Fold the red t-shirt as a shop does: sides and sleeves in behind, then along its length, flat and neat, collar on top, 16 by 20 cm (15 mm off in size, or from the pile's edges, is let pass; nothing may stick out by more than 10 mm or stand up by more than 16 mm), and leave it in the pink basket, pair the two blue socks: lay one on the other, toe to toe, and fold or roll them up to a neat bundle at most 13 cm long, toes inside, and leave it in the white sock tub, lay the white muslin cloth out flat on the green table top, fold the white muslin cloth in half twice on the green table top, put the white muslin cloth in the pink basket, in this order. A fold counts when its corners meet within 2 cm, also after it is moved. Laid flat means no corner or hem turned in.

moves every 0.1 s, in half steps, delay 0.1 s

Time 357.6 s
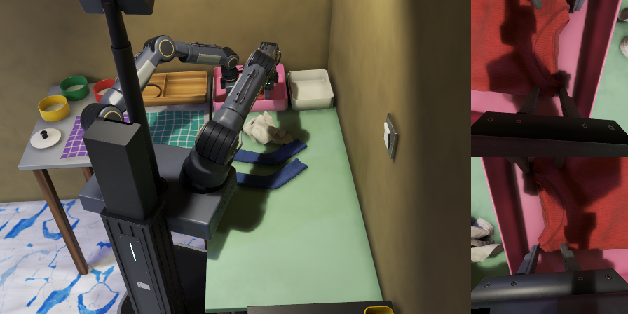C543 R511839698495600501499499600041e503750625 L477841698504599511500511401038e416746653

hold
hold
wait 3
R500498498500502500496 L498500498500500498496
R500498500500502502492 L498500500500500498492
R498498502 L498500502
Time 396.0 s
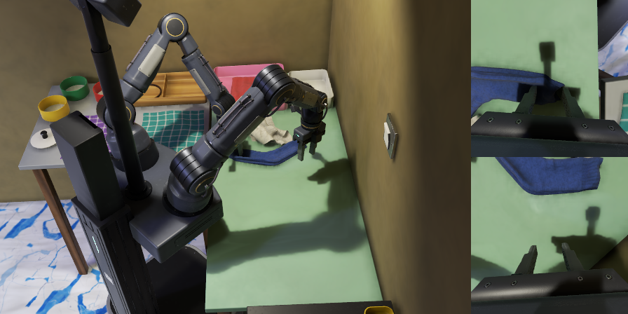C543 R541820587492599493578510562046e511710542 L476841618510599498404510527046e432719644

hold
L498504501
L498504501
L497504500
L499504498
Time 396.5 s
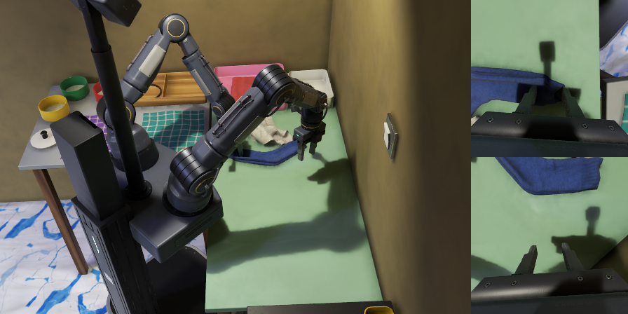C543 R541820587492599493578510562046e511710542 L476842618510599498404510527046e432720644

L499504498
L499504498500500500497
L499504498500500500509
hold
hold
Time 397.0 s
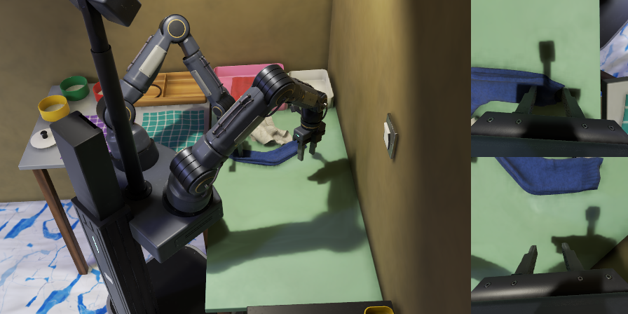C543 R541820587492599493578510562046e511710542 L476843618509600498404509527046e433720644

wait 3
L499504498499500498495
L502504499
L503502498498500497490
L505502497498500497490
L506502498499500496490
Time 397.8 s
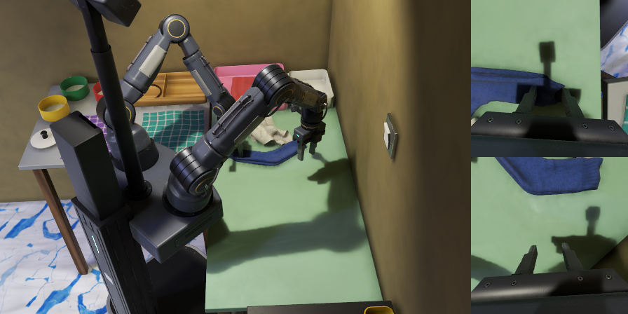C543 R541820587492599493578510562046e511710542 L477843618510599497404510527046e432721644

L508502497
L509502496498500494500
L506500498498500494490
L506500498498500494490
L503500498499500496497
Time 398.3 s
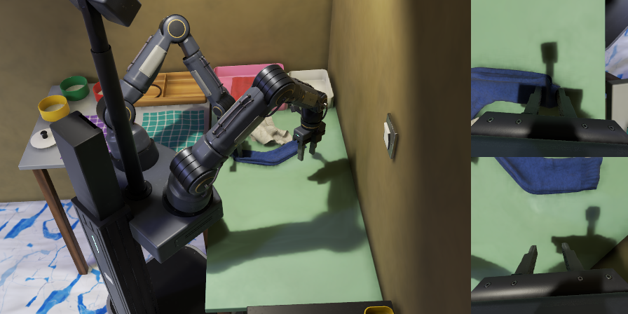C543 R541820587492599493578510562046e511710542 L478843617513599496405513527026e433721644

L503502498499500496493
L503502498498500494500
L503500498498500494497
L506502498498500494500
L503502498498500494496
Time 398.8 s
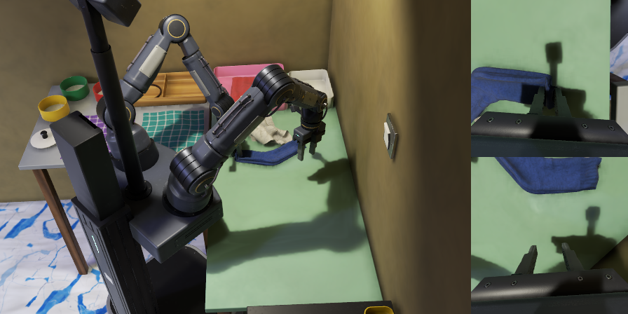C543 R541820587492599493578510562046e511710542 L479843617517598495405517527017e433720643

L506502498497500492500
L503500498497500492496
L505500497498500494500
L503500498499500496497
L503502498
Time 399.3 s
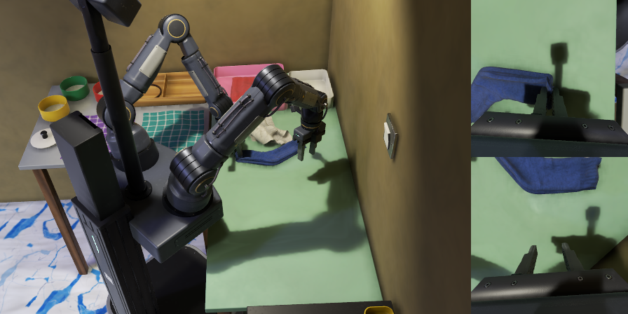C543 R541820587492599493578510562046e511710542 L481843616522597494406523526006e433719642

hold
hold
hold
L500502500500500500490
hold
hold
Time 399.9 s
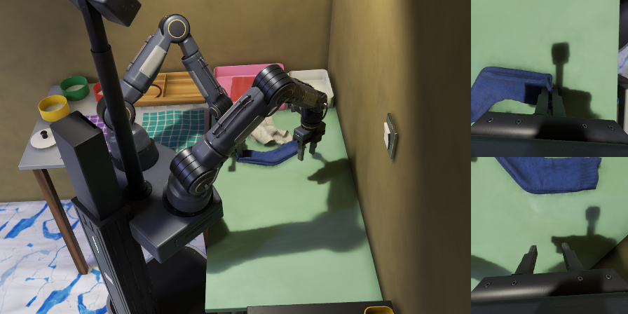C543 R541820587492599493578510562046e511710542 L481843616522597493406523526005e433719642

hold
hold
L499504498
hold
L499502498
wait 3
L499494498501498502500
L500488500501498504500
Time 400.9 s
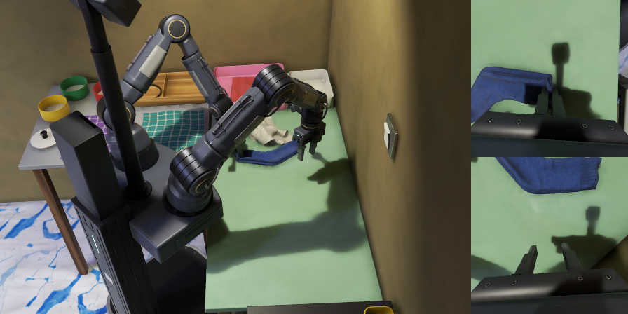C543 R541820587492599493578510562046e511710542 L481843616522597494406523526005e433719642

L502480499501496509500
L504474499501494512500
L509470499502494513500
L514468500502494516500
L518470497503492518500
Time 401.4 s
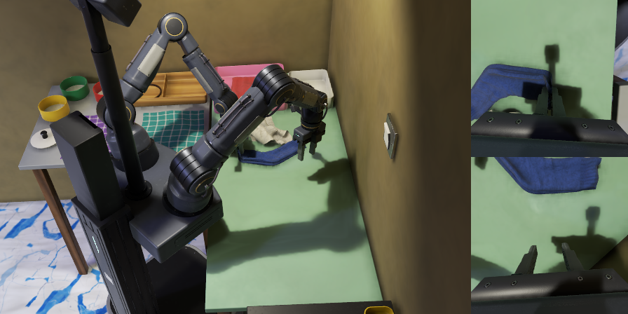C543 R541820587492599493578510562046e511710542 L483837616514599496404514523005e431719644

L520472498501492519500
L524478495501492519500
L527480496501492519500
L527484496503492518500
L525488497502492516500
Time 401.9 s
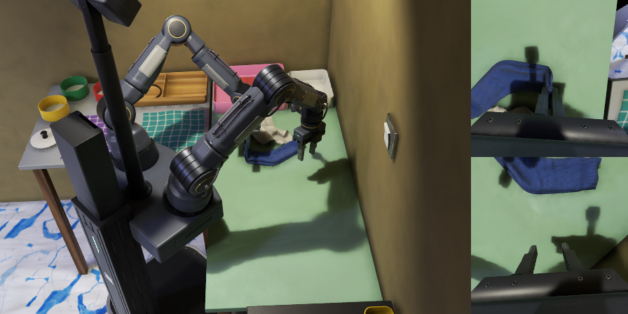C543 R541820587492599493578510562046e511710542 L490831616497600497401498516005e437723642

L522494496502494513500
L516496498501496509500
hold
L500498500501498502500
hold
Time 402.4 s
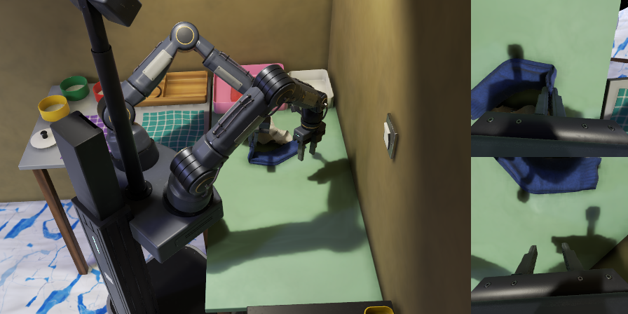C543 R541820587492599493578510562046e511710542 L494830615489599498401489512005e441726639

hold
hold
hold
L498498501
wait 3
L503498500500498503500
L509498499500496507500
L517500496501496512500
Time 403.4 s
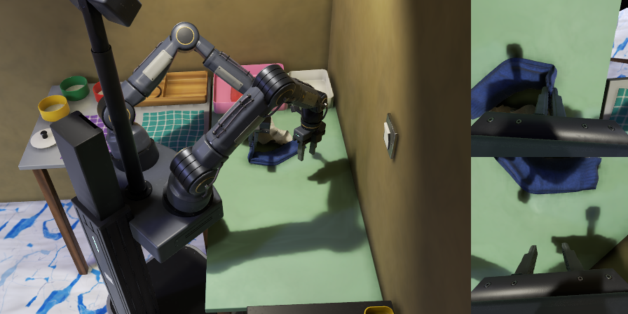C543 R541820587492599493578510562046e511710542 L495830615487599498401487511005e442727639

L522502496502494516500
L528506497502492520500
L528510497504490522500
L524514495504490522500
L519518499504490522500
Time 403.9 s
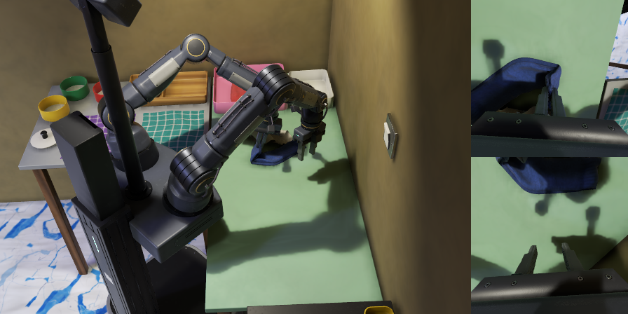C543 R541820587492599493578510562046e511710542 L502831614471596498404471504005e453739631

L513522498504490522500
L509522499502490520500
L504516499502492516500
R497498500 L500512500501494512500
L497506500
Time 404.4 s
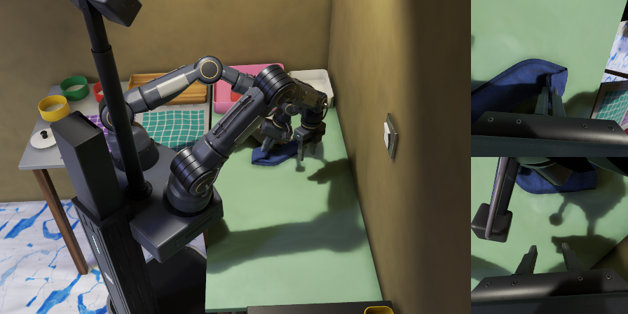C543 R541820587492599493578510562046e511710542 L505836614455589497411455496005e460753623

hold
hold
L497500502500500500510
L498500501500500500507
hold
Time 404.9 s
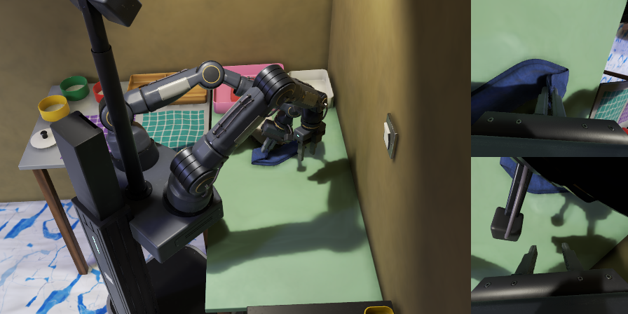C543 R541820587492599493578510562046e511710542 L505837614453588497412453495005e460754623

L497498500
hold
hold
hold
hold
L497498500500500500503
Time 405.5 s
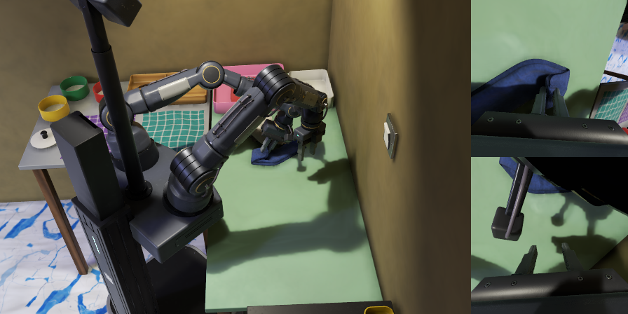C543 R541820587492599493578510562046e511710542 L505837614453588497412453495012e460754623

L499498498502500499500
L502496499502500496506
L506494501501500492500
L510492503501500487500
L516494501501500484500
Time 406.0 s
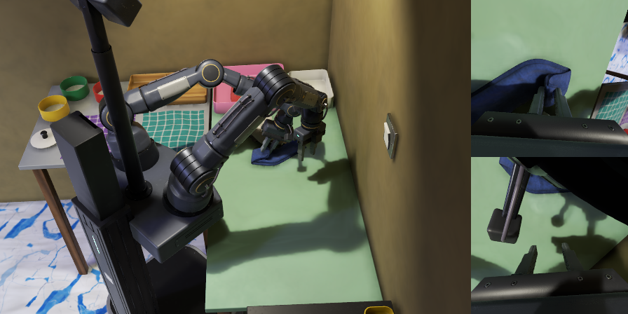C543 R541820587492599493578510562046e511710542 L507836614458591498409458495018e460752624

L523494501502500482500
L526494501500500480500
L528492502500500480503
L526488501500500480500
L526482501500500480500
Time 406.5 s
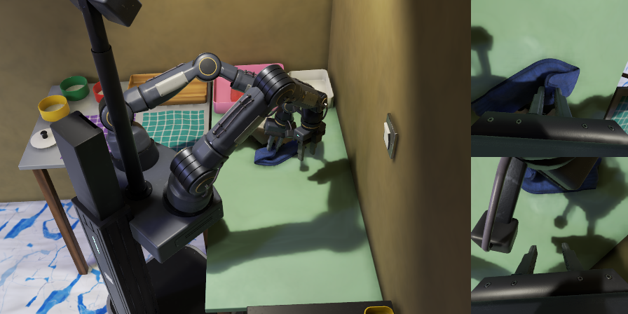C543 R541820587492599493578510562046e511710542 L514835615474596499404474494018e458747625

L518468502501500477500
L510454500501500477497
L494442499503500476500
L487440499501500477500
L486458500501500484500
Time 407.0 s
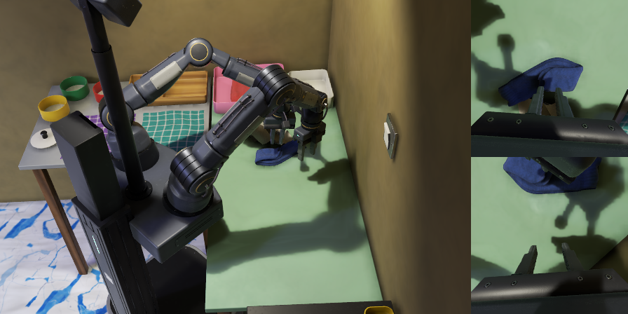C543 R541820587492599493578510562046e511710542 L516823615494600500400494494021e450731630

L493484500
hold
hold
hold
hold
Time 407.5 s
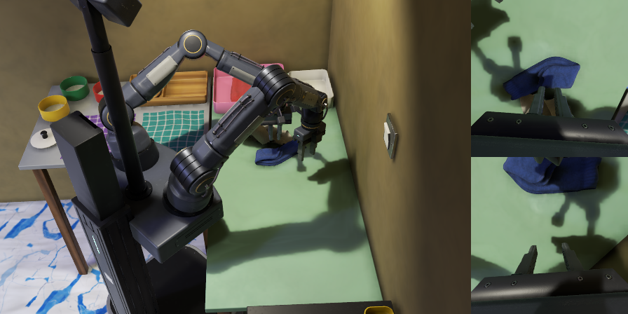C543 R541820587492599493578510562046e511710542 L515822615496600500400496494018e448729631

hold
R497500512 L489492513499500498504
R497504527500500500497 L483488527499500496507
R497508544 L474482546500500493500
R497510554 L466478556500500493510
R497512564 L461474565500500493500
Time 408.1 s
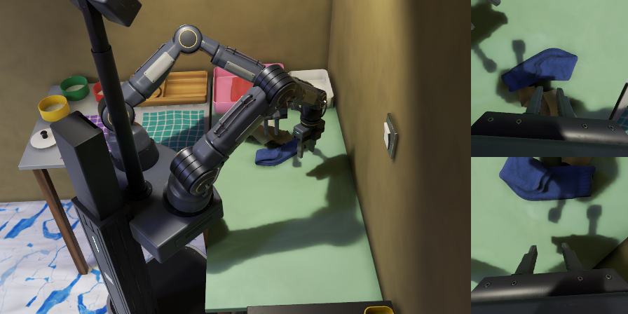C543 R541822594492599493578511562043e512714547 L510819623500600500400500494028e442724637

R496512570 L458472569501500492504
R496512570 L458472572501500492500
R497512571 L458472575501500492504
R496514570 L458472572499500491500e439484541
R497514571 L458472572499500491503e437486540
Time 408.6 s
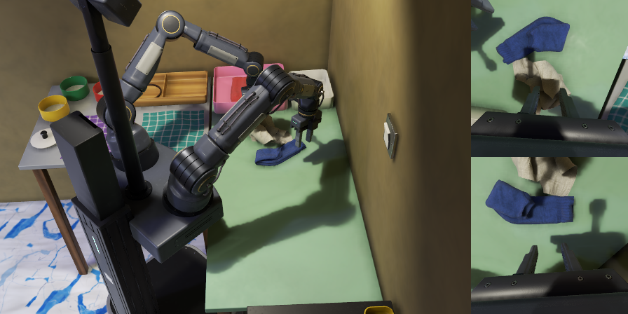C543 R541825612492599493578511562043e512723560 L500812641508600500400508494036e426717646

R496512567 L458474569500500493500e442486532
R497510558502498499500 L464476560501500492500e450488523
R498508546 L471480545
R498506536 L478484535501500494500
R498502518 L488492518
